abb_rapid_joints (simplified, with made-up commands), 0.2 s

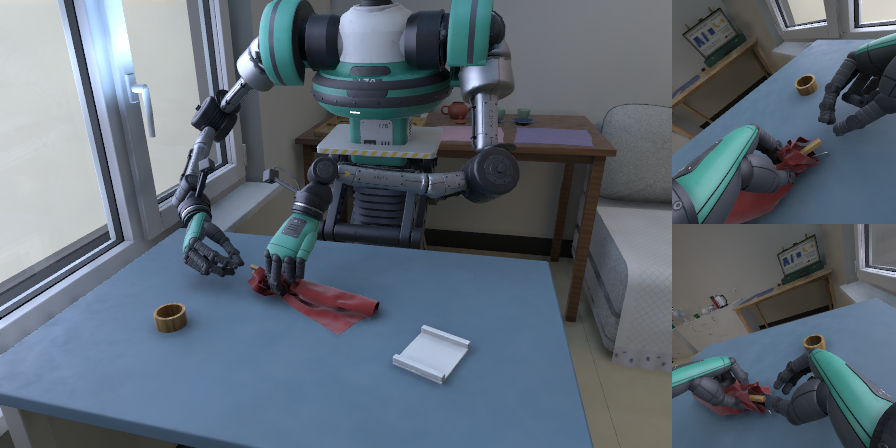R joints -10 51 -12 108 100 -22 7, 438 -186 47, 9 85 -52, 99 -11 0, 8, tips 15 34 124, 24 57 126, 6 58 125, -10 40 66, -21 39 60. L joints 36 13 -63 99 6 -74 60, 443 -86 19, -3 -13 -99, -99 16 1, 2, tips 14 -37 126, 25 -54 127, 6 -53 127, -10 -43 56, -22 -41 51. Torso joints 262. Base. Camera 1180 264 478, -88 -29 -39, -30 95 -3
T_ROB_R: MoveAbsJ [-10.3,51.1,-12.1,107.6,99.9,-22.4,7.0], v10, fine, tool0;
T_ROB_R: g_MoveTo 8.0;
T_ROB_R: Set_thumb [15.5,34.1,124.5];
T_ROB_R: Set_index [23.9,56.6,125.8];
T_ROB_R: Set_middle [6.3,57.6,125.4];
T_ROB_R: Set_ring [-9.9,40.1,66.3];
T_ROB_R: Set_little [-21.2,39.3,59.5];
T_ROB_L: MoveAbsJ [36.3,13.1,-63.3,98.8,6.5,-74.3,59.9], v10, fine, tool0;
T_ROB_L: g_MoveTo 1.9;
T_ROB_L: Set_thumb [14.4,-36.8,126.2];
T_ROB_L: Set_index [24.8,-54.0,126.5];
T_ROB_L: Set_middle [6.5,-53.4,126.7];
T_ROB_L: Set_ring [-10.1,-42.7,56.1];
T_ROB_L: Set_little [-21.7,-41.4,51.1];
Set_torso [262.0];
Set_base [0.0,0.0,0.0];

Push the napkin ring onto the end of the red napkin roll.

T_ROB_R: MoveAbsJ [-11.4,50.7,-12.0,108.1,99.8,-21.9,6.4], v50, fine, tool0;
T_ROB_R: g_MoveTo 0.0;
T_ROB_R: Set_thumb [15.4,38.7,124.5];
T_ROB_R: Set_index [23.9,51.2,125.8];
T_ROB_R: Set_middle [6.3,52.6,125.4];
T_ROB_R: Set_ring [-10.0,40.5,65.7];
T_ROB_R: Set_little [-21.1,39.5,58.7];
T_ROB_L: MoveAbsJ [36.3,13.1,-63.4,98.6,6.4,-74.3,59.9], v10, fine, tool0;
T_ROB_L: g_MoveTo 0.0;
T_ROB_L: Set_thumb [15.7,-55.9,120.1];
T_ROB_L: Set_index [22.2,-45.0,123.3];
T_ROB_L: Set_middle [5.6,-44.4,122.3];
T_ROB_L: Set_ring [-10.2,-42.9,55.7];
T_ROB_L: Set_little [-21.0,-40.7,51.4];
Set_base [0.0,-0.1,0.0];
